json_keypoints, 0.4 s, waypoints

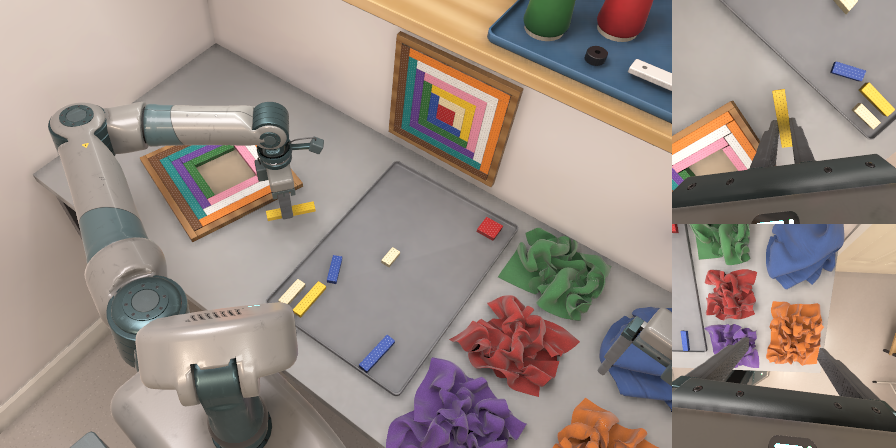R 519 -334 282, 0 0 -100, 0 -100 0, 128. L 488 433 68, 3 -3 -100, -55 -83 1, 21. Camera -31 -240 1172, 42 41 -81, 70 -72 -1
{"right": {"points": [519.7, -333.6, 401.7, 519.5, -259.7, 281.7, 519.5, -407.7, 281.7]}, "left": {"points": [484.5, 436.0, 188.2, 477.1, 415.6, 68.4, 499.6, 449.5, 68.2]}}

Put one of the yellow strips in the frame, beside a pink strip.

{"right": {"points": [519.9, -333.0, 401.7, 519.0, -259.3, 281.6, 520.4, -407.3, 281.9]}, "left": {"points": [506.9, 546.5, 188.0, 501.7, 534.1, 68.3, 519.9, 542.5, 68.3]}}
